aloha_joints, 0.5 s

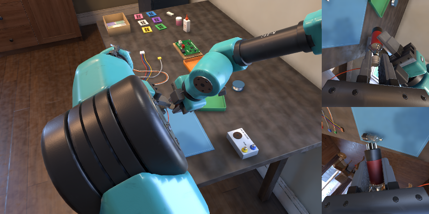R joints -15 52 79 149 -23 122, 753 50 165, 51 23 -83, -86 0 -52, 27. L joints -4 48 72 38 58 -14, 735 106 199, 9 -79 -61, 2 -61 79, 17. Camera 222 302 708, 68 -26 -69, -39 -92 -4
[-0.062, 0.839, 1.255, 0.665, 1.011, -0.245, 0.18, -0.264, 0.913, 1.378, 2.607, -0.402, 2.126, 0.29]

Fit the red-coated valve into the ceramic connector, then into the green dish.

[-0.066, 0.848, 1.247, 0.665, 1.008, -0.242, 0.00, -0.264, 0.913, 1.377, 2.607, -0.403, 2.125, 0.00]
